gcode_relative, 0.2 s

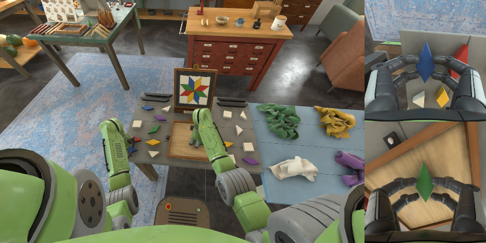R 481 -52 28, 0 0 -100, -91 41 0, 26, tips 19 -22 131, 18 19 131, -18 19 131, -18 -20 131. L 391 347 20, 0 0 -100, 100 4 0, 22, tips 18 20 131, 18 -18 131, -18 -19 131, -18 20 131. Base. Camera 104 7 797, 55 5 -83, 9 -100 0

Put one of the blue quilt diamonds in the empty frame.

T1 G91 G1 X-0.2 Y-10.6 Z14.6 A0.0 B0.0 C-0.5 S38.7
T1 M100 (thumb) 0.0 -7.2 0.9
T1 M100 (index) 0.0 7.7 0.0
T1 M100 (middle) 0.0 8.2 0.0
T1 M100 (ring) 0.0 -7.7 0.0
T2 G91 G1 X1.7 Y-12.8 Z16.3 A0.0 B0.0 C-2.6 S7.5
T2 M100 (ring) 0.0 -1.1 -0.3
